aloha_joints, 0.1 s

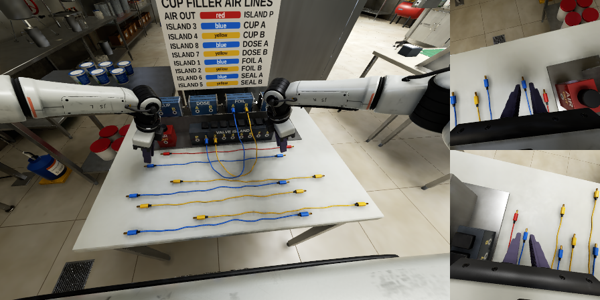R joints 94 33 -110 83 -99 87 -42, 530 -277 908, 3 -34 -94, -100 -7 0, 24. L joints 100 27 -122 82 -90 80 -40, 529 254 904, 2 34 -94, 100 -8 0, 24. Torso joints 405. Base. Head -5 50. Camera 147 -7 1369, 64 -6 -77, -9 -100 0
[1.750, 0.464, -2.121, 1.435, -1.567, 1.395, -0.702, 0.18, 1.633, 0.572, -1.918, 1.454, -1.724, 1.518, -0.741, 0.18, 0.405, 0.000, 0.000, 0.000, -0.094, 0.872]

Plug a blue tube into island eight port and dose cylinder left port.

[1.743, 0.473, -2.123, 1.420, -1.560, 1.399, -0.674, 0.18, 1.623, 0.575, -1.920, 1.452, -1.726, 1.511, -0.724, 0.18, 0.405, 0.000, 0.000, 0.000, -0.095, 0.872]
